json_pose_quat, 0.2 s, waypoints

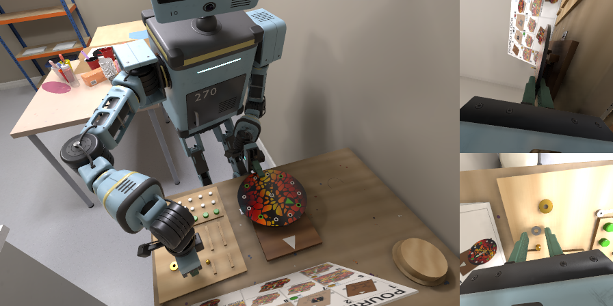R 575 -362 35, 0 0 -100, -100 9 0, 34. L 437 -30 46, 96 -27 3, 3 -1 -100, 7. Base. Camera 873 -361 685, -65 33 -69, 51 85 -8
{"right": {"position": [0.575, -0.362, 0.035], "rotation": [0.000, -0.673, 0.739, 0.000], "gripper": 0.034}, "left": {"position": [0.437, -0.030, 0.046], "rotation": [0.434, -0.422, 0.552, -0.573], "gripper": 0.007}, "base": [0.000, 0.000, 0.000]}

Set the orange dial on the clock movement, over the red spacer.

{"left": {"position": [0.437, -0.030, 0.043], "rotation": [0.435, -0.422, 0.551, -0.574], "gripper": 0.008}}
